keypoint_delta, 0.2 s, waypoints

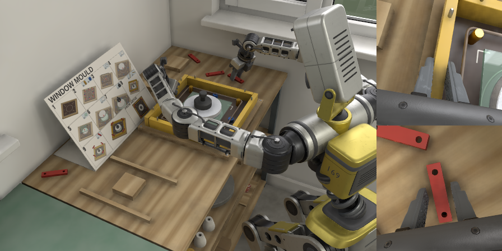R 199 976 1510, -22 94 25, 74 0 67, 34. L -84 940 1346, 29 77 56, 89 0 -45, 18. Base. Camera 1773, -1 64 77, 100 2 0

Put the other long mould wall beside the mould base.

R500501499524499524473499479 L500502500509500495491500505 B500500500
